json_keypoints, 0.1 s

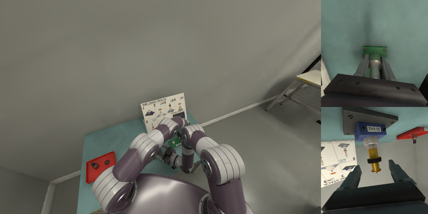R 343 97 136, 40 88 -25, -91 41 0, 80. L 514 -70 31, 0 -1 -100, -91 -42 1, 33. Base. Camera 23 15 886, 70 13 -70, 19 -98 0
{"right": {"points": [295.1, -8.9, 166.0, 388.3, 76.5, 136.3, 297.4, 117.5, 136.2]}, "left": {"points": [514.1, -68.9, 150.7, 489.5, -81.1, 30.9, 538.0, -58.8, 30.5]}, "base": [0.0, 0.0, 0.000]}

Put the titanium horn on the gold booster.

{"right": {"points": [295.3, -8.9, 166.1, 388.5, 76.5, 136.3, 297.6, 117.5, 136.1]}, "left": {"points": [514.3, -70.0, 158.6, 494.3, -79.6, 38.7, 533.4, -61.5, 38.5]}, "base": [0.1, 0.2, 0.000]}
